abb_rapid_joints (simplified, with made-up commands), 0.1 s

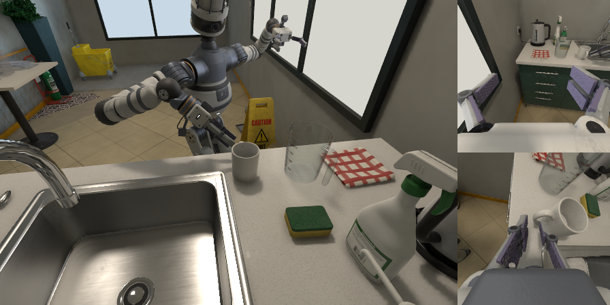R joints 146 104 62 126 -87 -63 -28, 375 -356 987, 69 32 -65, 65 -67 36, 22. L joints 140 108 94 142 112 51 8, 298 244 1151, 78 -58 -24, -60 -80 0, 120. Torso joints 443. Camera 728 -826 1376, -48 64 -60, 80 59 -1
T_ROB_R: MoveAbsJ [145.9,104.3,62.5,125.8,-87.0,-63.2,-27.8], v10, fine, tool0;
T_ROB_R: g_MoveTo 21.9;
T_ROB_L: MoveAbsJ [139.7,107.5,94.3,142.0,112.1,51.0,8.1], v10, fine, tool0;
T_ROB_L: g_MoveTo 120.0;
Set_torso [443.0];

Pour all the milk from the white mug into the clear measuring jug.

T_ROB_R: MoveAbsJ [144.6,101.6,59.1,124.0,-87.6,-58.5,-28.7], v150, fine, tool0;
T_ROB_R: g_MoveTo 21.3;
